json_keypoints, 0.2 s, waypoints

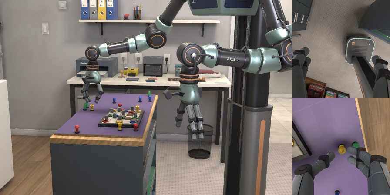R 479 -474 68, 3 -2 -100, 78 -62 3, 26, tips 0 -22 146, 12 21 147, -12 21 147. L 302 300 128, 0 0 -100, 0 -100 0, 126, tips 0 75 145, 12 -74 147, -12 -74 147. Base. Camera 748 1300 464, -29 -93 -21, -96 30 1
{"right": {"points": [476.3, -471.2, 187.6, 461.6, -459.7, 66.9, 497.3, -488.0, 68.5], "thumb": [0.0, -22.0, 145.6], "index": [11.5, 20.6, 146.6], "middle": [-11.5, 20.9, 146.9]}, "left": {"points": [301.7, 299.9, 248.2, 301.6, 227.0, 128.2, 301.5, 373.1, 128.3], "thumb": [0.0, 75.1, 145.4], "index": [11.5, -74.1, 146.5], "middle": [-11.5, -74.1, 146.5]}, "base": [0.0, 0.0, 0.000]}

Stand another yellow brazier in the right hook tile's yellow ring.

{"right": {"points": [475.7, -470.8, 175.8, 465.0, -462.6, 55.2, 492.6, -484.4, 56.4], "thumb": [0.0, -17.6, 145.6], "index": [11.5, 16.1, 146.6], "middle": [-11.5, 14.6, 146.9]}, "left": {"points": [302.3, 299.9, 248.1, 302.2, 226.9, 128.0, 302.1, 373.0, 128.2]}, "base": [0.0, -0.1, 0.000]}
